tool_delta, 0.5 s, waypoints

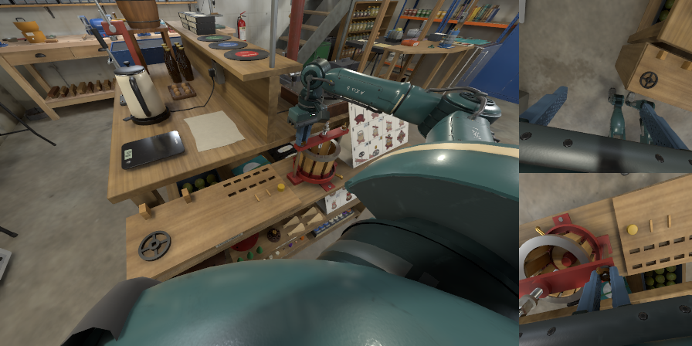R 146 355 496, 0 100 0, -89 0 -45, 15. L -533 156 98, 0 100 0, 82 0 58, 110. Base. Head -35 46. Camera 565, 0 72 69, 100 0 0

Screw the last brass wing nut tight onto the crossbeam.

R500500500500500637486 L500500500 B500500500
